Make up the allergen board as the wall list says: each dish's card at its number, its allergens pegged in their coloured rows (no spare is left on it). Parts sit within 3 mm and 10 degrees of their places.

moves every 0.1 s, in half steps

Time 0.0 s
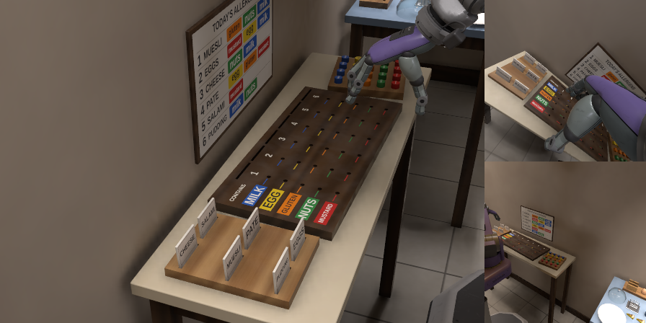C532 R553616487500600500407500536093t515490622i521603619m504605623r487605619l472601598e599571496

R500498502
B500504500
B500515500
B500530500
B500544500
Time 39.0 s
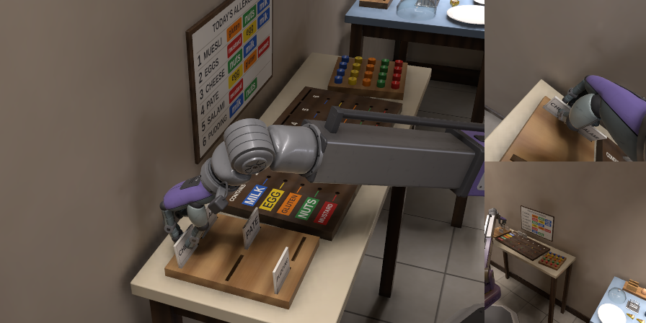C532 R470668462500600500407500536000t515542621i523558621m506557623r492530573l483530563e519625465

Rr500499496l501500496
Rr500499496l501500497
Rt501510496i500497499m500491496r500499496l501500497
R502496501r500499496l500500498
R502494501
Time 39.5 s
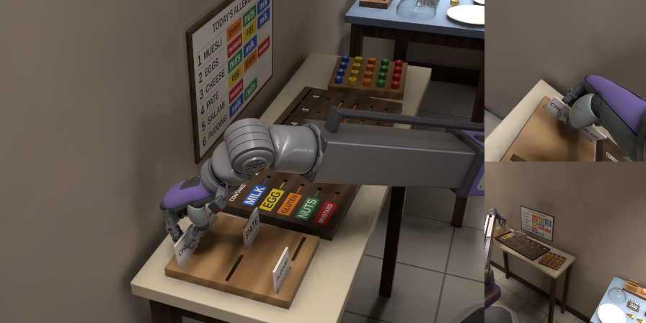C532 R470668462500600500407500536000t515542621i523557622m507556622r492528568l484530558e519625465

R502488501t501511496m499491496r500500496l500501499
R500486500
hold
hold
R502496501r500501497
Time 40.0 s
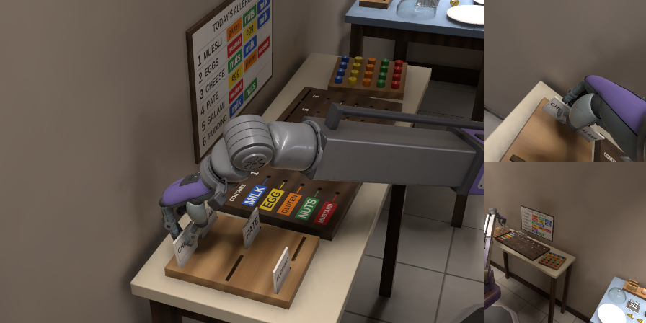C532 R470666462500600500407500536000t516542621i524557622m507556623r492528565l483531557e519624465

hold
hold
R502492501
R502484501
R502466501
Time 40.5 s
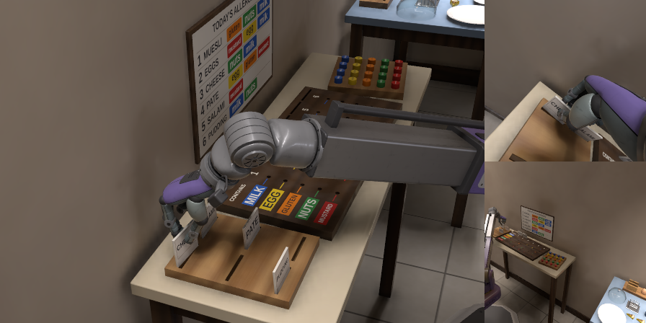C532 R470664462500600500407500536000t516542621i524558622m507555622r492529564l483531557e519623465

R502450501
R503438503
R504438509
R513454530500500502500
R523470554501500506500
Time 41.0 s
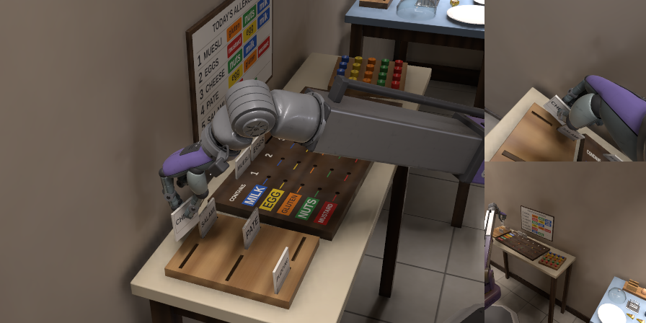C532 R471653466499600500407499536000t516542621i524558622m507555622r492529564l483531557e520612467

R536486582502500508500
R545494600502502510500
R550498611503502512500
R551498615503502512500
R551498615505500511500
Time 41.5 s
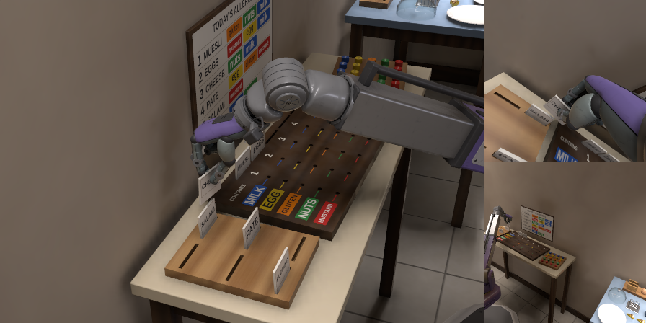C532 R481652490490600502407490537000t516542621i524558622m507555622r492529564l483531557e533614486

R551498615505502511500
R553498615505502513500
R553498617503502512500t500510496i499495499
R551500615503500512500
R549500616505502511500
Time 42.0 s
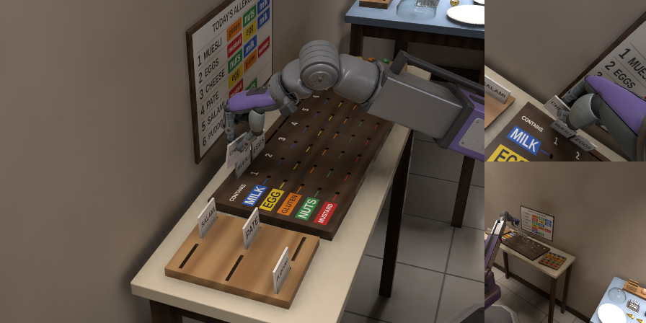C532 R492652517481598505409480537000t516542622i523558622m507555622r492529564l483531557e550618509

R551498615505502511500
R553498615505502511500
R550498613505502511500
R550500613505502511500
R547500608505502511500
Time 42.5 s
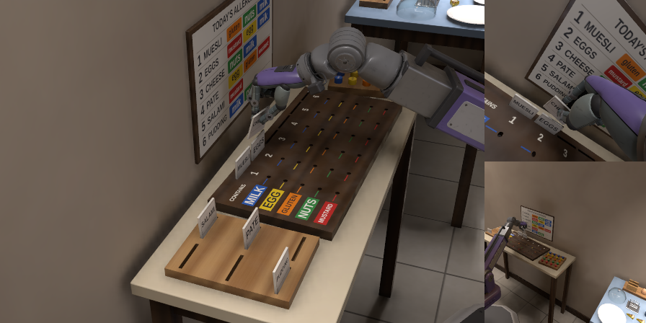C532 R504652544472596508412471537000t516541622i523557622m507555622r492529564l483531557e565623530

R545500602503500512500
R537502584502500510500
R530510565502502508500
R518528539
R511546520
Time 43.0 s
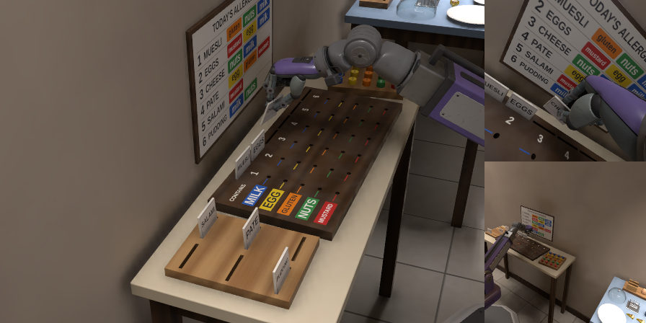C532 R510655560466593510414465537000t516541622i523557622m507555622r492529564l483531557e575628544

R504550509
R503540503
R500524502
hold
hold
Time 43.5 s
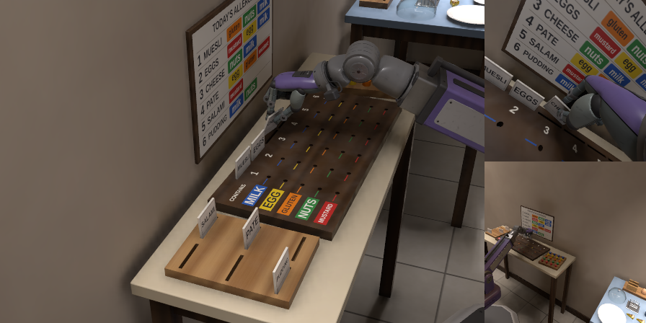C532 R511662561466593510414465537000t516541622i523557622m507555622r492529564l483531557e576635544

R502498500
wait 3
R500500502499492496500
R500502502498484490500
R499502502497480486500
R500502502497482486500
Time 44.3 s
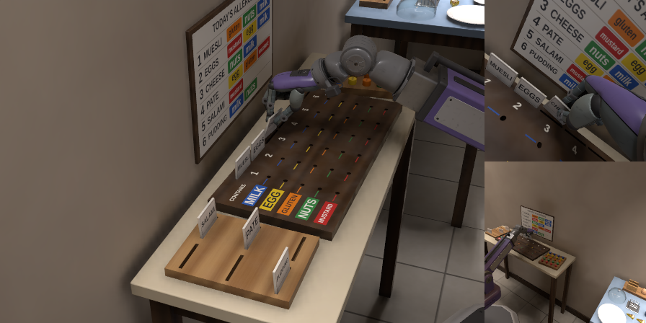C532 R510663561471596506409471529000t516541622i523557622m507555622r492529564l483531557e574634547

R502502501
R504504499
R504504499
R504502501
R506502501
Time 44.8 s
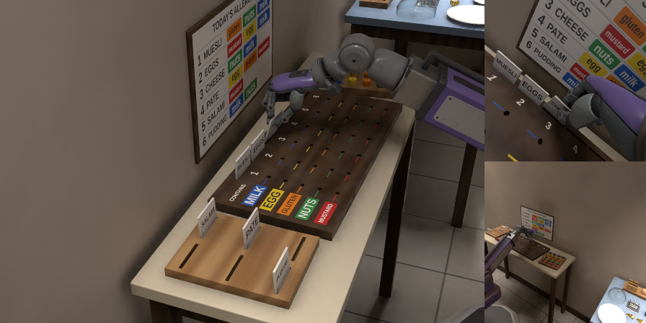C532 R511664560473596504407473527000t516541622i523557622m507555622r492529564l483531557e573633549

R507502502
R505502503500498498500
R503502505499498494500
R497504505497500488500
R492504502498500482500
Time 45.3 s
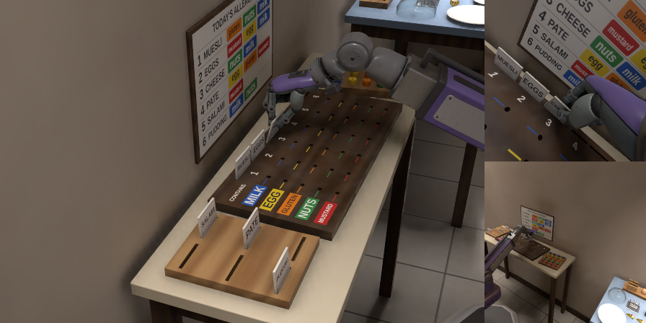C532 R512665561477597504406476526000t516541622i523557622m507555622r492529564l483531557e573633550

R488508501496500476500
R486510501496500474500
R488512503497500478500
R492508502497500486500
hold
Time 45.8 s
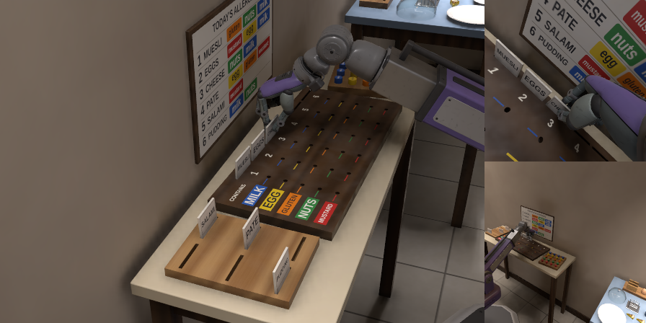C532 R509668561494600501404494527000t516541622i523557622m507555622r492529564l483531557e563629551

hold
hold
Rt500506498i500498500m499497499r500500499l501500500
Rt499500500i500499500m500499500r500500501l500500501
Rt500499500i500501500m500501500r499500500l500500501
Rr500500499l500500501
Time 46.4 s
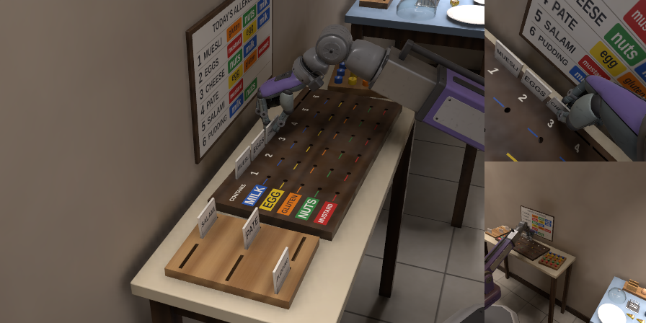C532 R509668561494600500404494527002t516540622i523558622m507555623r492529565l483531557e562629551

Rt500500499i500502500m500501499r500500499l501500500
R502498501t500499500m500502500l501500500
R502494501t500495500i500505501m500505500r500500501l500500501
R502488501t499490500i500508501m500508501r500500503l500500502
R502474500t499488500i500511500m500511500r500499506l499500509
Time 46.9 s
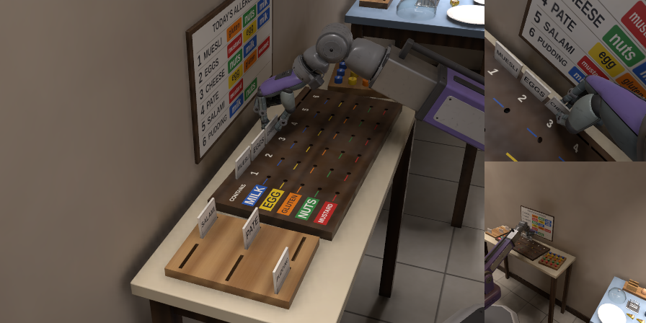C532 R509667561494600500404494527015t516533622i523565623m507562623r492529567l483531558e562629552

R501462498t499489500i500509500m500510500r499502509l500500506
R500456490i500505500r499502507l500501509
R496458474t500497500i500501500r499502505l500501506
R493472444500500498500r500501503l500501506
R490484418500502498500r500501502l500501502
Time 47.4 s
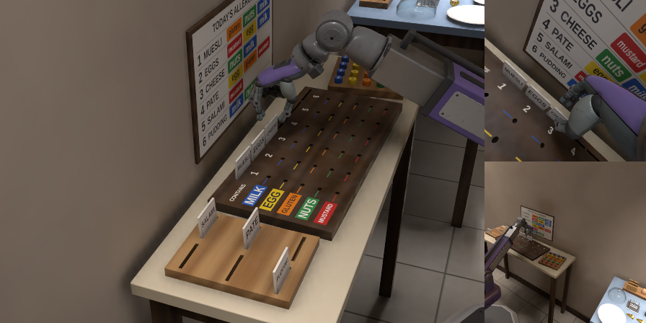C532 R508658554495600500404495527031t515525622i523571623m507571623r492531577l482532569e561621547

R487494396500504498500l500501502
R486498384500504498500r500500501l500501502
R485498380500504498500
R486498382500504498500
R485498380500504498500
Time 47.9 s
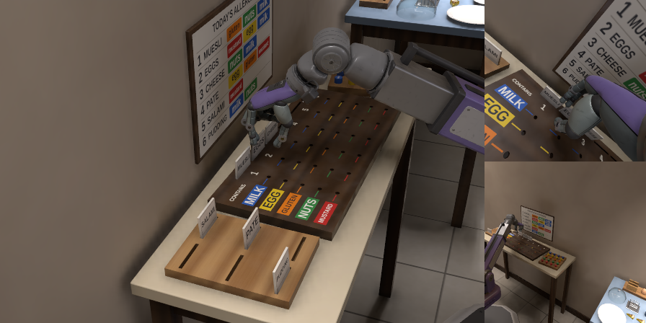C532 R505658526496600501405496530031t515525622i523571623m507571623r492531579l482532570e557620524

R485498380500504498500
R485498378
R485498380498504499500
R485498380497504497500
R483498381
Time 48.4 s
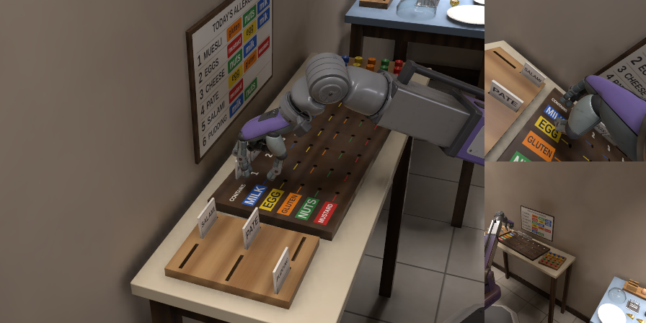C532 R501658500498600501406498533031t515525622i523571623m507571623r492531579l482532570e552619499

R485498386500502498500
R487500396500502498500
R489504414498502499500
R492506434498502499500
R496508460
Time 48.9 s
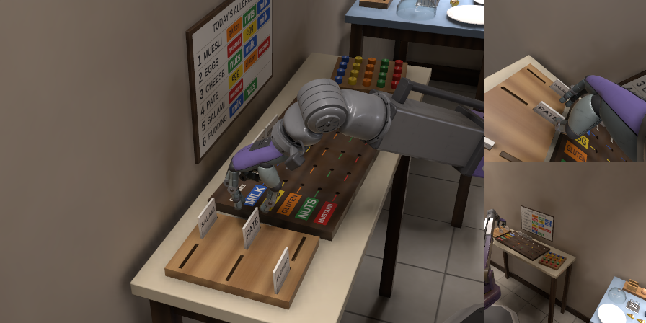C532 R498659476500600500407500536031t515525622i523571623m507571623r492531579l482532570e547619479

R499508480
hold
hold
hold
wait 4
R500504500t500503500i500496500m500497500
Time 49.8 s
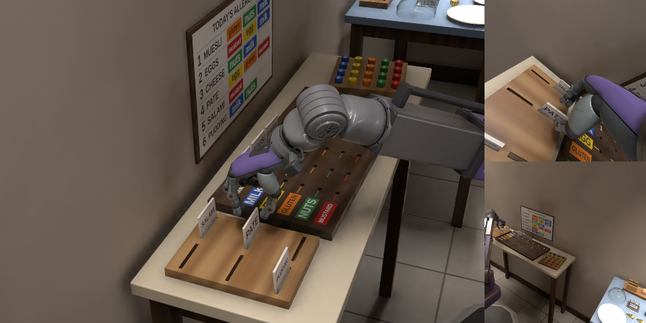C532 R497660474500600500407500535031t515525622i523571623m507571623r492531579l482532570e546620477

R500510500500502500500t500505500i500495500m500496500
R500518500i500495500m500496500
R500524500t500504500i500494500m500496500
R500526500t500504500i500495499m500496500
R502524500t500504500i500495499m500496500
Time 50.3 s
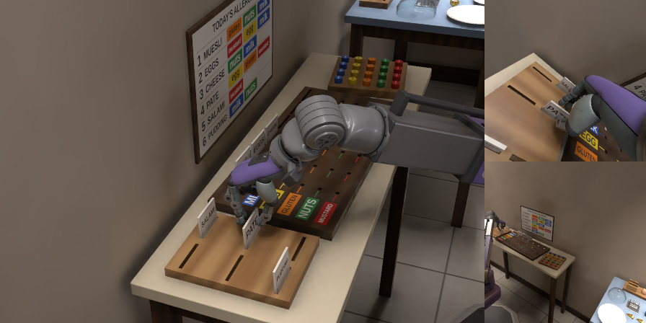C532 R497665474500600500407500536018t515531622i523563623m507565623r492531579l482532570e546624476

R502516501t500504500i500496499m500496500
R502510501t500504500i500499500m500496500
Rt500504500m500496500
Rt500504500m500496500
Rt500504500i500499500m500496500
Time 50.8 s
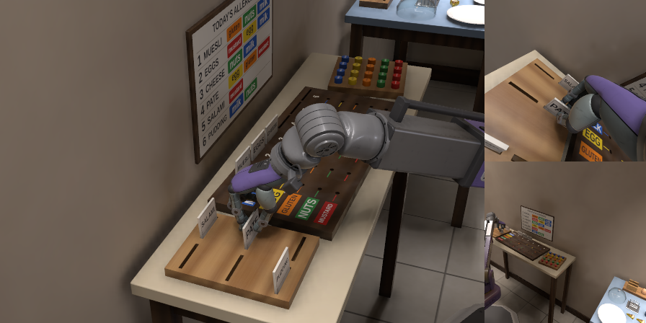C532 R497668474500600500407500536009t515536622i523560622m507559623r492531579l482532570e546627476

Rt500504500m500496500
Rt500504500m500496500
Rt500502500i500497499m500495500
Rt500499500i500496499m499500500
hold
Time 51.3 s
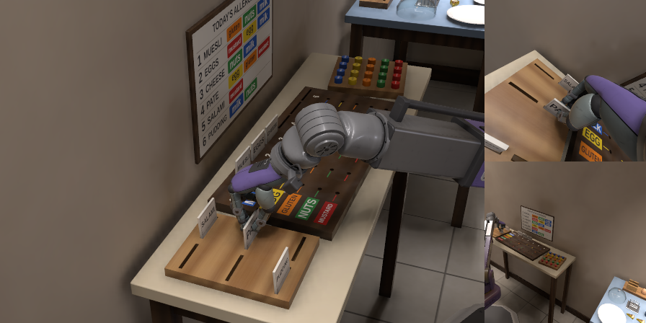C532 R497668474500600500407500536002t515538623i523557622m507555624r492531579l482532570e546626476

Ri500502500
Ri500501500
Ri500503501
hold
hold
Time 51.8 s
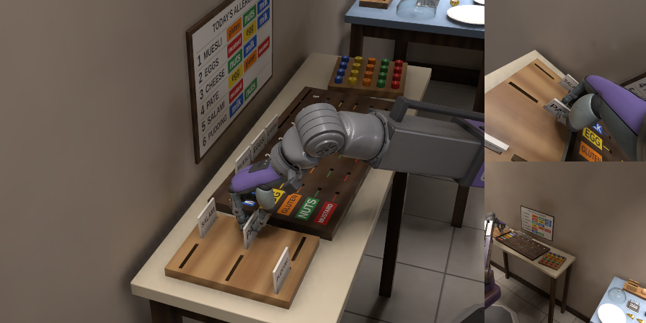C532 R497668474500600500407500536005t515538622i524559622m506556623r492531579l482532570e546626476

Ri500498500
Ri500496499
Ri500496499
R500496502i500496499
R500494502i500497499
R500490502i500497499
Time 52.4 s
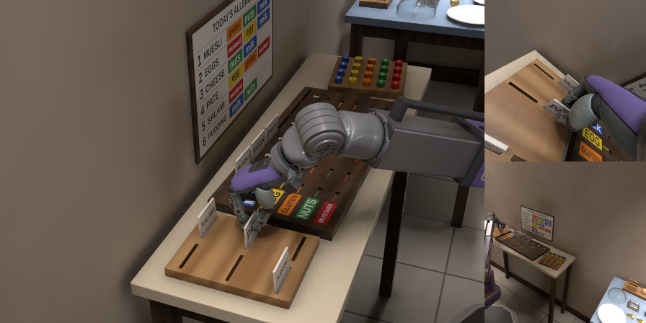C532 R497668474500600500407500536003t515538622i524555621m506556623r492531579l482532570e546626476

R502488501t500506498i499500500m500497499r500500498
R502490500t501512496i499498500m500495498r500499496l501499497
R502494500t502516494i499495499m500493497l501499496
Rt502513495i499493498r500499496l502499496
Rt501513495m500493497r500499496l502499496
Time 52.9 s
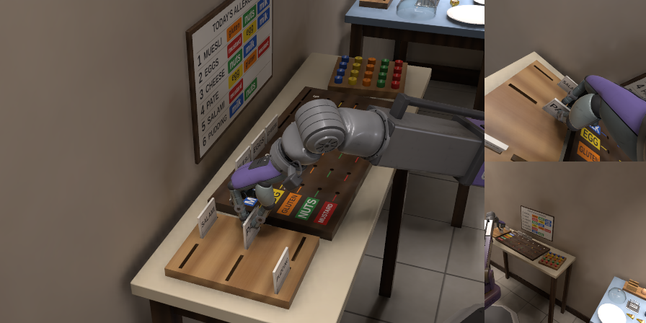C532 R497666474500600500407500536000t515540622i524555621m506555623r492530575l483531567e546625476

Rr500499496l501499496
R500494502r500499496l501499496
R500490502r500499496l501499496
R500476502r500499496l501500497
R502458501r500499496l500500497
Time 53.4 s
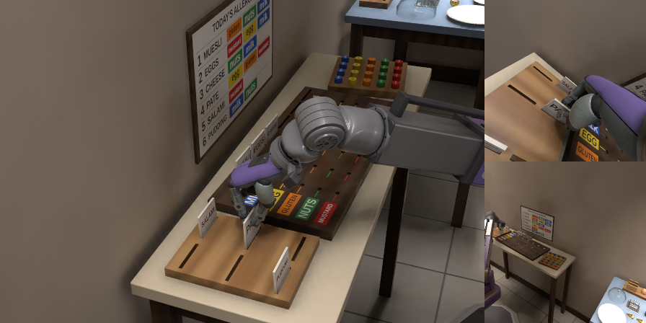C532 R497664474500600500407500536000t515540622i524554621m507554623r492529570l484530560e546623476

R503442503r500499496
R503436505
R505446519500500502500t502513494r500500496l500501499
R510462543
R516480572501502506500
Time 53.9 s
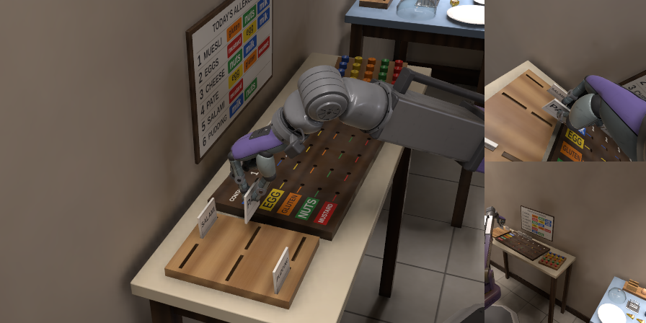C532 R498652477499600500407499536000t515540622i524554621m507554623r492528566l483531557e547613479

R522492598502502508500
R526496613502502508500r500501497l501500500
R527500619502502508500
R525498619504502507500
R527498621504502509500
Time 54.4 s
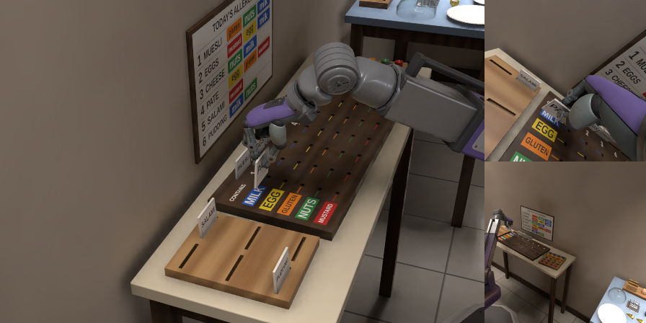C532 R503652503493600502408493538000t515540622i524554621m507554623r492529564l483531556e555615500

R527498621504502509500
R527498621504502509500
R525500619504502507500
R525498621504502507500
R526500623504502509500
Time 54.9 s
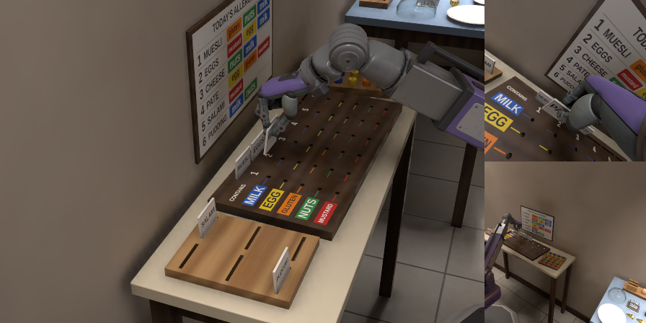C532 R508652532486599504409486538000t515540622i524554621m507554623r492529564l483531556e564618523

R527498621504502509500
R527498619504502509500
R527498621502502508500
R526498617502502508500
R525498613504502507500
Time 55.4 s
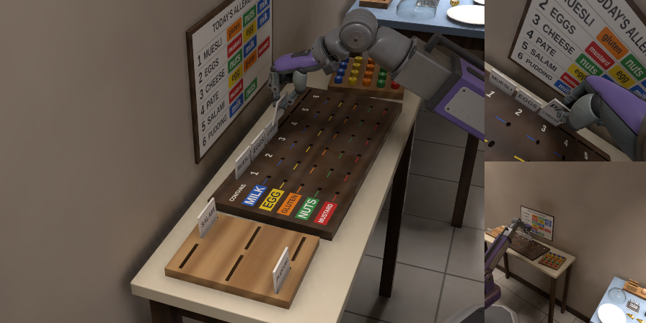C532 R514652560480598506410479539000t515540622i524554621m507554623r492529564l483531556e572621545

R522502600504502507500
R517506578503502505500
R511518555
R508538531502502501500
R506548515
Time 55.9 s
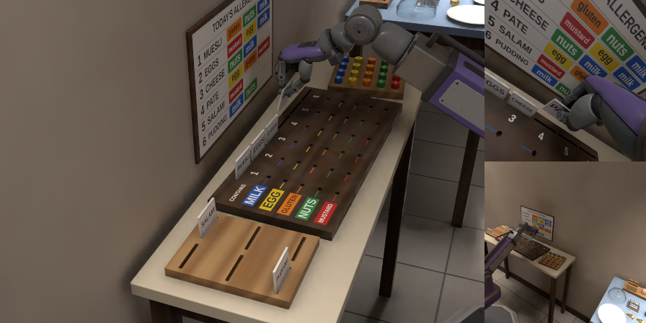C532 R517655577476597508412475540000t515540622i524554621m507554623r492529564l483531556e576625558

R503546505
R502530501500500502500
R502516500t502513495i499495498m499493496
hold
hold
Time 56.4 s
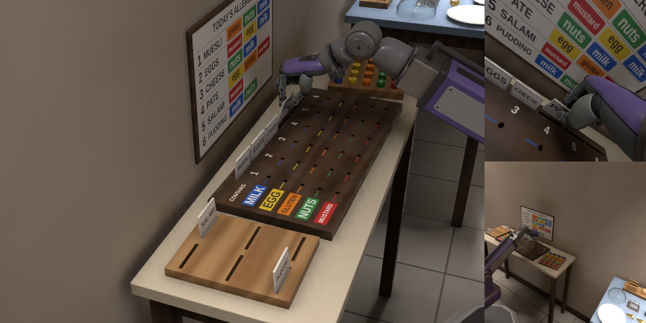C532 R518662578475596509412474540000t516540622i524554621m507554622r492529564l483531556e577632558

hold
hold
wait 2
R500506502497500497500
R502510501495500495500
R504510501
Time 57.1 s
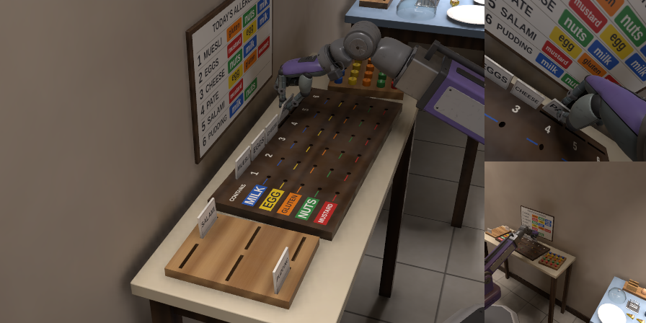C532 R518663578477597507412476540000t516540622i524554621m507554622r492529564l483531556e577632558

R506504499
R506502501498500500500
R506502501
R505502503498500499500
R503502503499500494500
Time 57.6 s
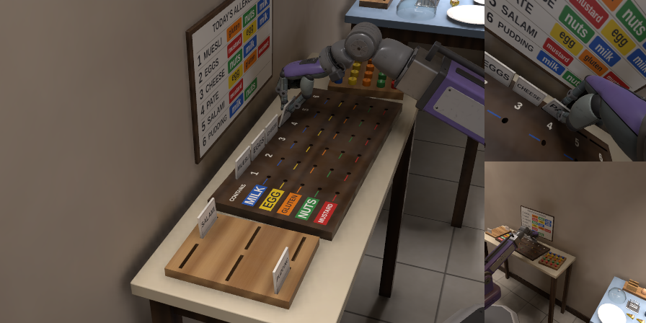C532 R519665578477597506411477540000t516540622i524554621m507554622r492529564l483531556e578633559

R497504505499500488500
R492506502498500482500
R486510501496500476500
R486512501496500474500
R488512503497500478500
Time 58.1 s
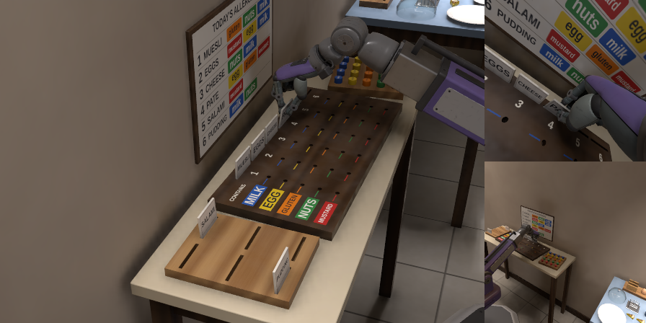C532 R517667578492600504409491541000t516539622i524554621m507554622r492529564l483531556e569629560

R494508501497500486500
R499504502
hold
hold
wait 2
R500498500t502510496i499497499m499496498r500500499
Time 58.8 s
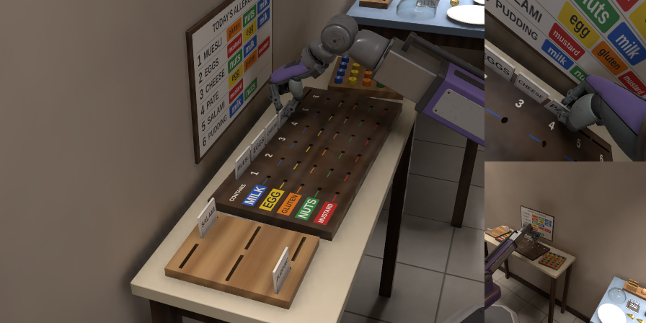C532 R516668578498600502409498541000t516539622i524554621m507554622r492529564l483531556e566629561

Rt501504499i500499500m500499500
Rt500499500i500501500m500501500r499500500l499500500
R502498501r499500500l499500500
Ri500501500r500500499l501500500
Rt500499500m500501500r501500500l501500500
R502494500t500497500i500503501m500503500
R502488500t500493500i500508502m500507500r500500503l500500502
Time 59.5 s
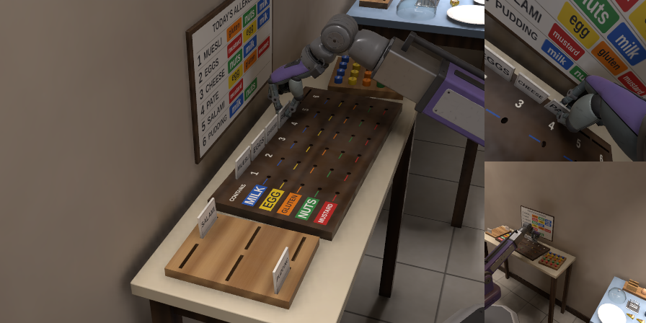C532 R516668578498600502409498541005t515537622i524556622m507556622r493529564l483531556e566628561

R502474500t500491499i500511501m500510500r499500503l500500509
R500462500t500490500i500512501m500512501r499501509l500500507
R495456489i500508500l499501509
R489460472500498500500r499501504l500501506
R478472442r499501503
